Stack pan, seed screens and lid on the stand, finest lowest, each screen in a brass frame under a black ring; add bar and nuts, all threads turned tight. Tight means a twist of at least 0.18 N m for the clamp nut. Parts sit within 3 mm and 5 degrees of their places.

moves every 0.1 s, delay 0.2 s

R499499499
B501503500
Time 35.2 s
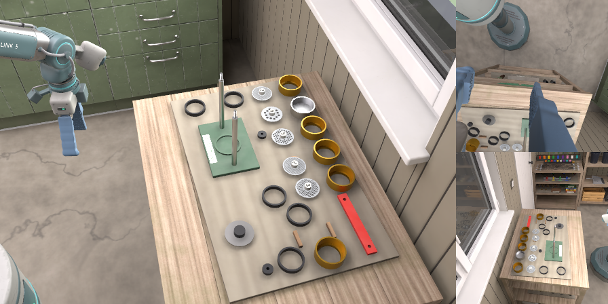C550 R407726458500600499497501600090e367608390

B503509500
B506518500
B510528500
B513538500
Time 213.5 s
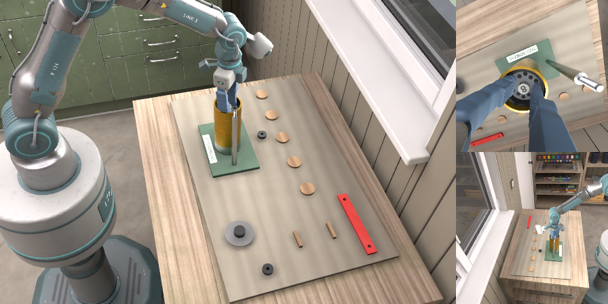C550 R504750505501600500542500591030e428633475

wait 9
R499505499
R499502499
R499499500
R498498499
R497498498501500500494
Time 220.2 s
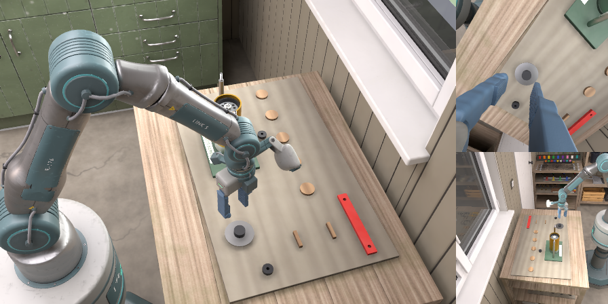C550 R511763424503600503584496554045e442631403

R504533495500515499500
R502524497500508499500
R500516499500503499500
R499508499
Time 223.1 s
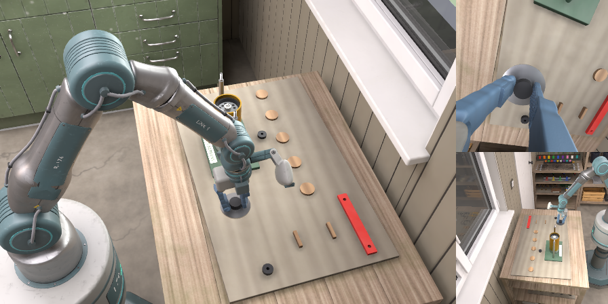C550 R510768432508600501597492523031e445634408

R489455534501498498500
R489455534501499498500
R490455535501499498500
R490457536501499499500
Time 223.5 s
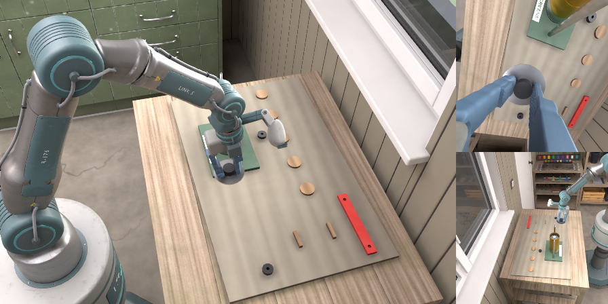C550 R505747449511599503596488525031e430626409

R491459538501499498500
R493462541501499498500
R496467545501500498500
R501477549502501499500
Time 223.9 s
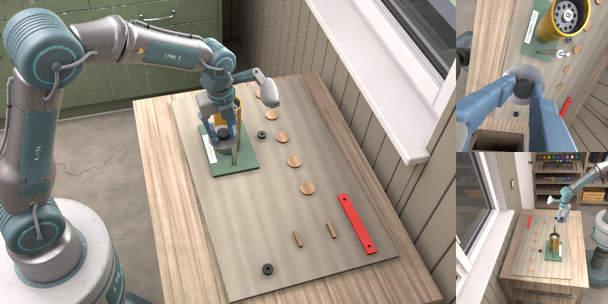C550 R502730465514599503595485526031e423625411

R505487553502502499500
R508497554501502499500
R508506552501502498500
R507516542
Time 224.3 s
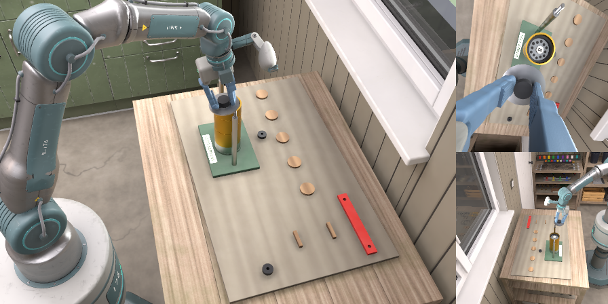C550 R504724487516599504596484524031e428629422

R505522529501501499500
R503522514
R501517504
R499509499
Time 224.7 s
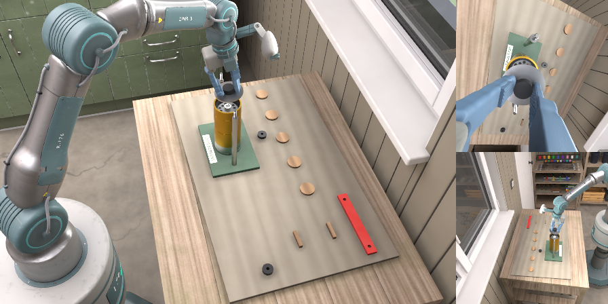C550 R507733501517598503596483522031e434636432

hold
hold
hold
R497506501
R496513503
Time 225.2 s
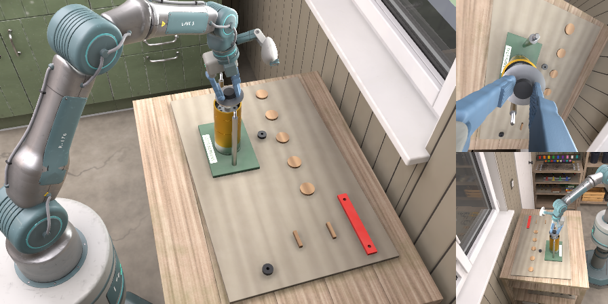C550 R507735501517598504596482522031e435637433

R496513502
R497507499
R497502498
R496500498500500501500
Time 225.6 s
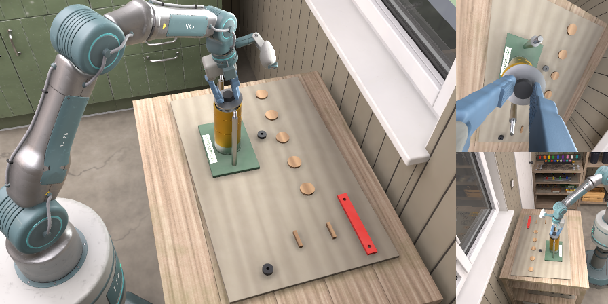C550 R506740502517598504596482522031e435638434

R497501499499500504500
R499503499499500506500
R501504499499500507500
R500502499499500507500
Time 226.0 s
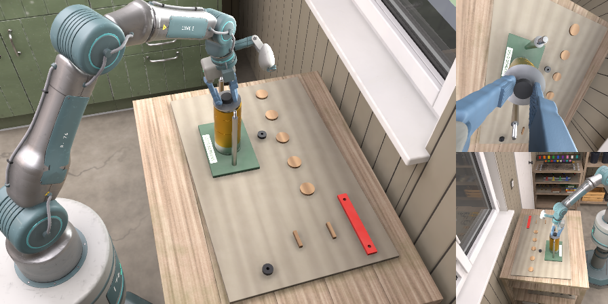C550 R505742502514599503596486522031e437640435

R499501499499500505500
R500500499
hold
hold
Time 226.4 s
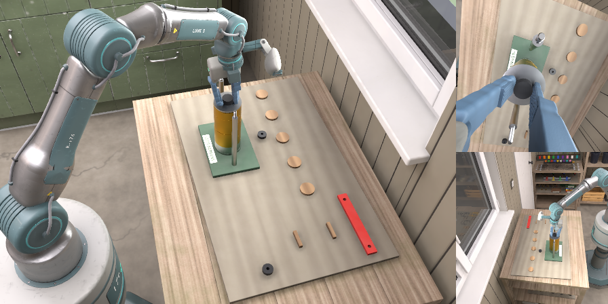C550 R506743502506600502597494522031e440642437

hold
R500498499500500500510
R500498499500500500509
hold
R499499499
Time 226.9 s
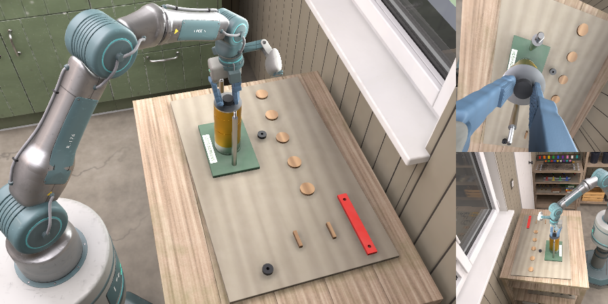C550 R506743502505600501597494523032e440643437

hold
R500497500
R500494500
R500487499
R501480498
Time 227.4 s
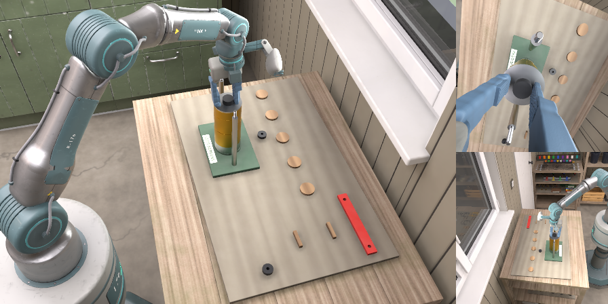C550 R506743502505600502597494522040e441643437

R502474497
R505474496
R514481492500501500500
R523490488500501499496
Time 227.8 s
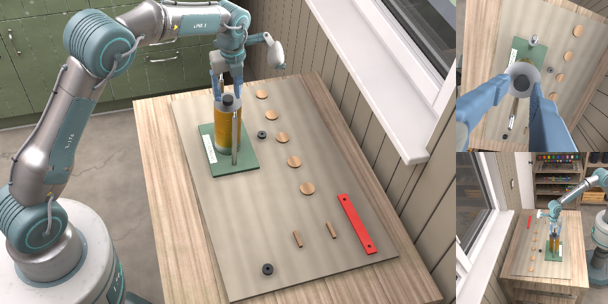C550 R507735502505600502597494523040e440641435

R533501482500501499500
R538507477500501499500
R541513473500501498500
R541516470501500497500
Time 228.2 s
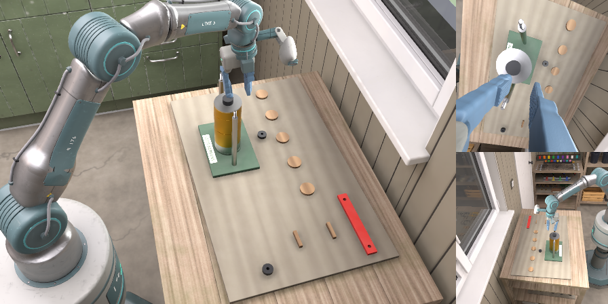C550 R516732498506600502597494522036e444643434

R539519468501500497500
R538520466501500496500
R537521467500500496500
R536521466500500496500
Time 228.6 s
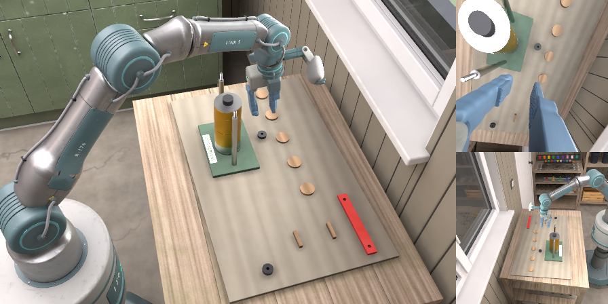C550 R536740484509600502597491521036e455649430

R536521466501500496500
R536521466501500496500
R536521466501500496500
R535523466500500496500
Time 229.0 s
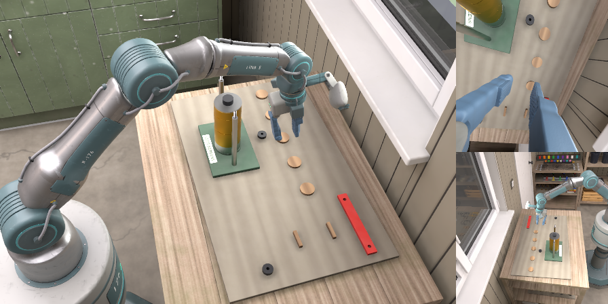C550 R549749472513599503597487521036e461653426

R535522465500500496500
R535522466
R536521466501499497500
R536522466501499497500
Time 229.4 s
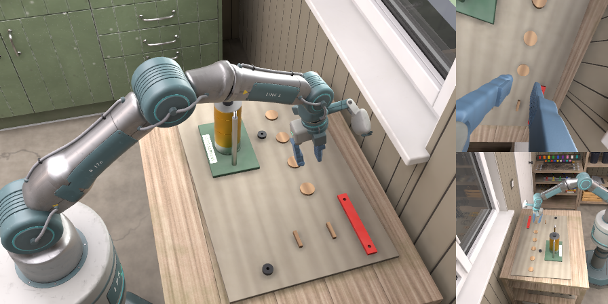C550 R566760456518598504596482521036e473663419

R535522466501500497500
R535524467500500497500
R535526469
R533527471500499498500
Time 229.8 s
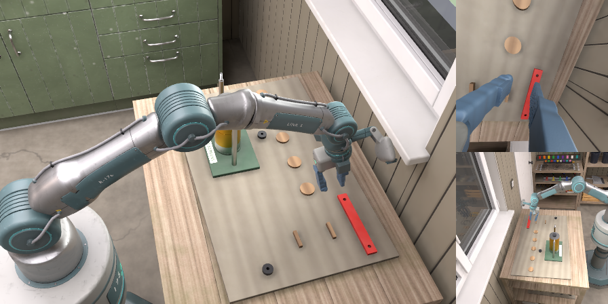C550 R580769444520598505595479522036e480672414

R528527478500498499500
R521526485500498499500
R512523493
R504517497
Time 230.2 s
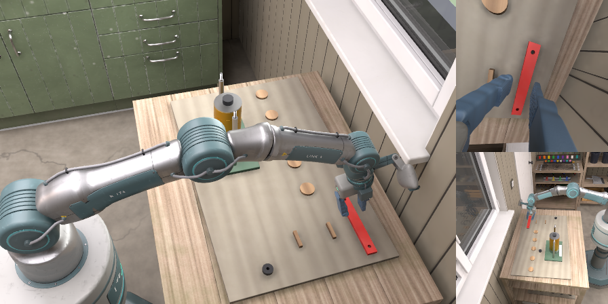C550 R595782432521598505595478524036e491697409

R499508500
hold
hold
hold
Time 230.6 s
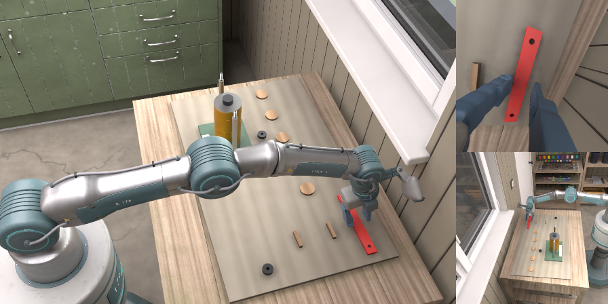C550 R597788431522597505594478524036e492702408

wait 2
R497498499
hold
R497498499
hold
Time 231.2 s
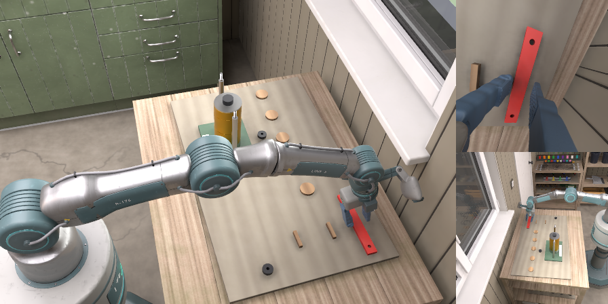C550 R597788431522597505594478524036e492701408

hold
R497504499
R497510498
R497512498
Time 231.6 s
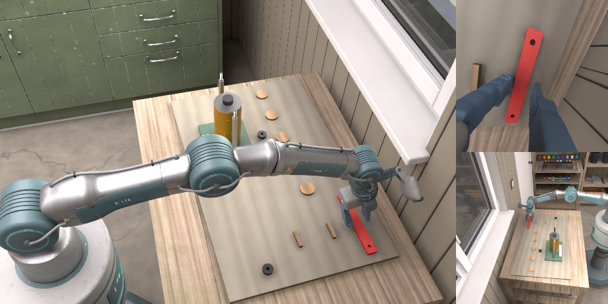C550 R597788431522597505594477524036e492701408

R497508499500499500480
R497505499
R497502499
R497502499
